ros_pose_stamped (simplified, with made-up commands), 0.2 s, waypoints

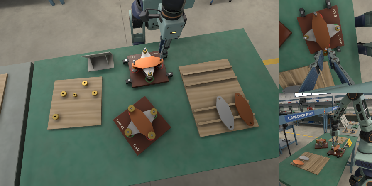R 364 -69 138, 0 0 -100, -100 1 0, 16. Base. Camera 696 -217 602, -33 3 -94, 17 98 -3
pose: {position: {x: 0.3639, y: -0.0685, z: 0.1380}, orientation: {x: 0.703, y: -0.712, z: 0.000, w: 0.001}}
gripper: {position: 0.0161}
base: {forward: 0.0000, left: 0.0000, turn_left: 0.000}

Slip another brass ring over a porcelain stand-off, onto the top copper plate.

pose: {position: {x: 0.3636, y: -0.0682, z: 0.1325}, orientation: {x: 0.703, y: -0.712, z: 0.000, w: 0.001}}
gripper: {position: 0.0000}
